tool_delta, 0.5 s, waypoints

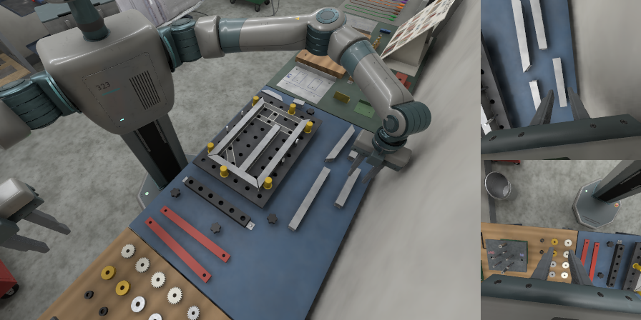R -419 498 118, 0 100 0, 63 0 77, 38. L 365 648 345, 1 100 -1, 81 -1 -58, 36. Base. Camera 755, -2 85 53, 100 2 0

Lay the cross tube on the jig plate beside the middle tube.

R500500500 L499499589499500501500 B500500500
